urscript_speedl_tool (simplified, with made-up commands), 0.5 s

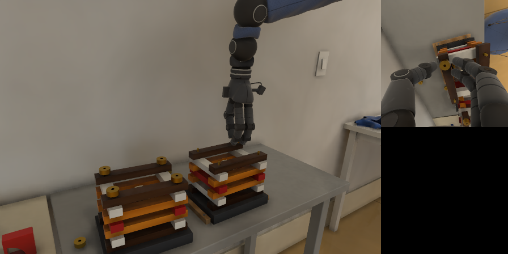R 146 277 784, -1 100 1, 24 1 -97, 32, tips 0 -28 176, 15 27 178, -15 27 178. Base. Camera 456, 1 31 95, 100 -2 0

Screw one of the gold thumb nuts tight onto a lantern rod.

speedl(in_tool([-0.005, 0.004, -0.001, 0.00, -0.01, -1.84]), a=5)
rq_move(201)
set_thumb([0.000, 0.000, 0.000])
set_index([0.000, 0.000, 0.000])
set_middle([0.000, 0.000, 0.000])
set_base([0.000, 0.000, 0.000])
